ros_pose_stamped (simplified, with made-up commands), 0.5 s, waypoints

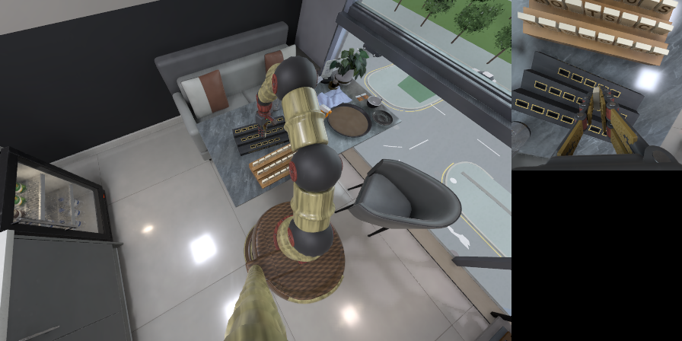R 665 -86 148, -1 -1 -100, -45 89 0, 11. Base. Camera 38 171 1017, 41 -14 -90, -31 -95 0
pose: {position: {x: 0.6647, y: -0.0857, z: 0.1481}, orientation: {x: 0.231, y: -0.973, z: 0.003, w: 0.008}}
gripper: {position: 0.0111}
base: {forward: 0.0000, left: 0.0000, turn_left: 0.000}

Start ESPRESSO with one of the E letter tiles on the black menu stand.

pose: {position: {x: 0.7508, y: 0.0121, z: 0.1469}, orientation: {x: 0.568, y: -0.823, z: 0.001, w: 0.004}}
gripper: {position: 0.0085}
